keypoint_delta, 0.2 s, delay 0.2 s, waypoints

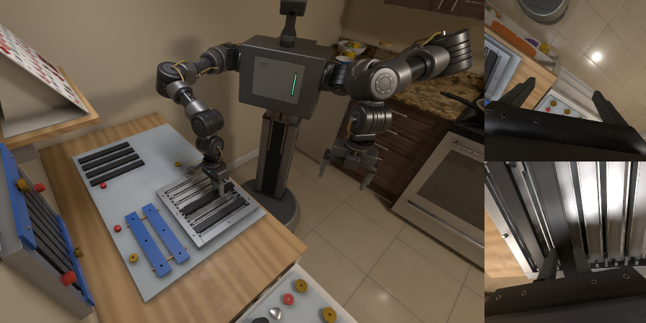R -63 706 625, 12 99 -11, -64 16 75, 29. L 319 502 502, 0 100 0, 91 0 -41, 110. Base. Camera 1621, 3 66 75, 100 -4 0

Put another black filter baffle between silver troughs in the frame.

R498508497494502509506498495 L501501500 B500500500
